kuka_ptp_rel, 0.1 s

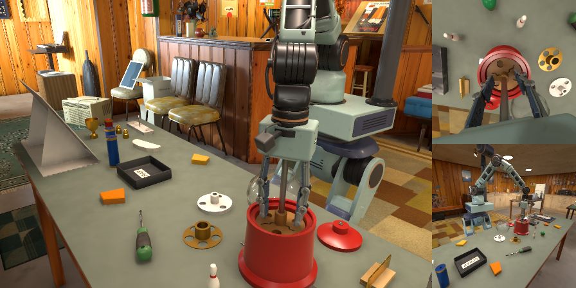R joints -21 40 16 99 -16 43 13, 459 278 139, 1 0 -100, 54 -84 1, 55. Torso joints 380. Base. Camera 864 665 486, -51 -78 -36, -84 55 0

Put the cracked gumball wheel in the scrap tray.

GRIP(15.2)
